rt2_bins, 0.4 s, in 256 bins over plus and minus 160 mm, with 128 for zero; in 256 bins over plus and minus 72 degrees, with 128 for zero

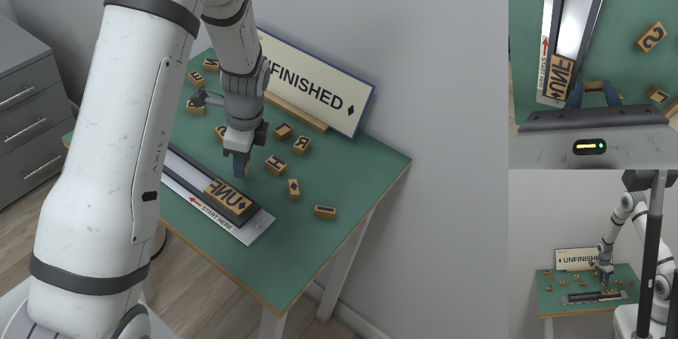R 508 187 50, 1 0 -100, 89 46 1, 39. Camera 36 -217 745, 52 41 -75, 66 -75 5

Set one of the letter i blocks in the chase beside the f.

0 81 156 133 128 129 89 186
